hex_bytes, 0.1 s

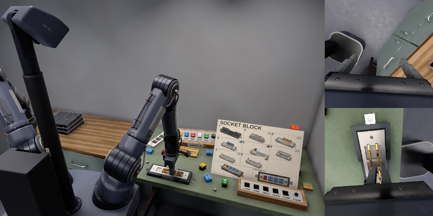R 30 841 959, 0 100 0, -34 0 -94, 10. L -757 697 1090, 0 100 0, -18 0 98, 110. Base. Camera 877, -1 43 90, 100 3 0

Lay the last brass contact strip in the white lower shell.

8018007DA800800800D74800800800800800800000800800800
